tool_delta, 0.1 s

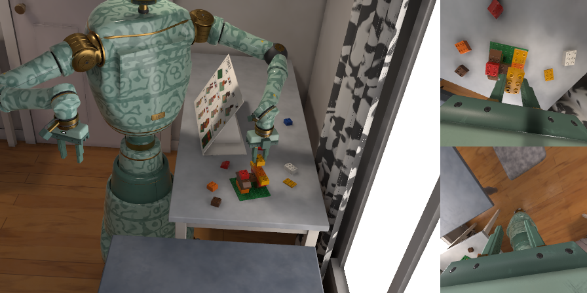R -391 954 1182, 0 100 0, -96 0 30, 45. L 230 1126 1444, 0 100 0, 96 0 27, 31. Base. Camera 1265, 4 60 80, 100 -7 0

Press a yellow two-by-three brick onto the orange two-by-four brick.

R501500501500500500500 L499499500500500500469 B492505508
